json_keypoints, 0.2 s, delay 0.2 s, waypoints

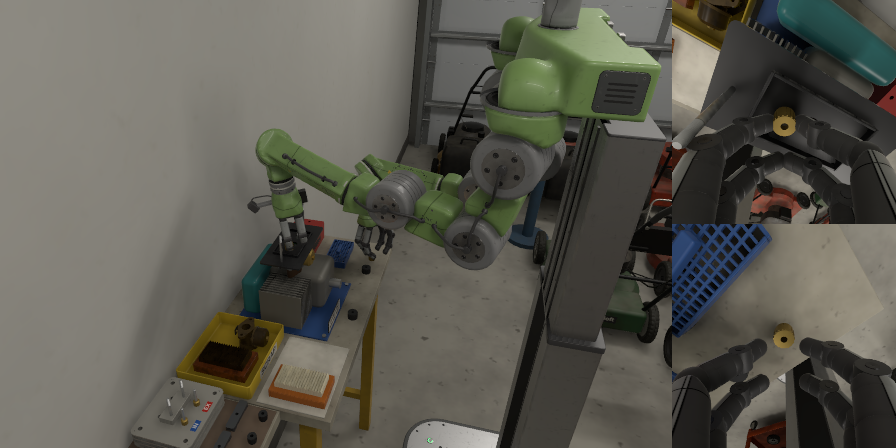R 384 -243 902, -12 10 -99, -64 -77 0, 28, tips 19 -22 147, 18 22 147, -18 22 147, -18 -22 147. L 536 27 1076, -14 -7 -99, 46 -89 0, 13, tips 19 15 146, 18 -15 146, -18 -6 143, -18 6 143. Base. Camera 156 1040 1771, 23 -83 -51, -96 -27 0
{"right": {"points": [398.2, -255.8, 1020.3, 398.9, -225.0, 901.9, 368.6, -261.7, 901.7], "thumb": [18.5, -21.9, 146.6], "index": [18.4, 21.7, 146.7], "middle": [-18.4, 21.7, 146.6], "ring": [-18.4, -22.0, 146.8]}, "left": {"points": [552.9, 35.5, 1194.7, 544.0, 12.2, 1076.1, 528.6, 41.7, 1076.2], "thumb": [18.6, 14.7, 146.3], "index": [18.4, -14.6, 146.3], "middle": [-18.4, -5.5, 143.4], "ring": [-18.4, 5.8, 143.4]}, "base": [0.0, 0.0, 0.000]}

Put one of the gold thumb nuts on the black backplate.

{"right": {"points": [398.2, -254.9, 1020.4, 398.9, -224.5, 901.8, 368.1, -261.3, 901.9], "index": [18.4, 22.0, 147.0], "middle": [-18.4, 22.1, 146.7], "ring": [-18.4, -21.7, 147.0]}, "left": {"points": [552.1, 36.6, 1203.5, 561.1, 11.4, 1084.9, 525.7, 28.8, 1085.0], "thumb": [18.6, 18.7, 146.8], "index": [18.4, -17.8, 146.4], "middle": [-18.4, -9.0, 143.7], "ring": [-18.4, 9.3, 143.7]}, "base": [-0.2, 0.3, 0.000]}
